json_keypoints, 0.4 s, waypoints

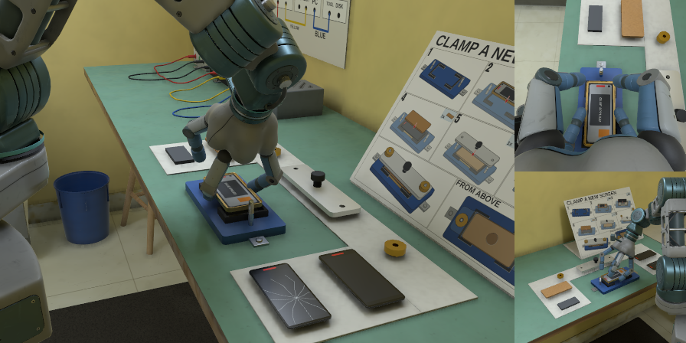R 482 -30 60, 25 55 -80, 42 -80 -42, 79, tips 0 -47 156, 42 0 156, 0 51 157, -51 0 157. Base. Camera -73 -592 387, 69 61 -39, 67 -74 2
{"arm": {"points": [452.8, -95.6, 156.6, 461.6, 9.6, 81.2, 503.1, -69.8, 39.8], "thumb": [0.0, -46.5, 156.2], "index": [41.9, 0.0, 155.7], "middle": [0.0, 51.1, 156.9], "ring": [-51.4, 0.0, 157.2]}, "base": [0.0, 0.0, 0.000]}

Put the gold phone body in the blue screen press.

{"arm": {"points": [451.2, -101.0, 147.1, 464.6, 1.4, 73.1, 499.9, -64.5, 35.6], "thumb": [0.0, -46.3, 156.2], "index": [41.1, 0.0, 155.5], "middle": [0.0, 40.0, 155.2], "ring": [-39.5, 0.0, 154.8]}}
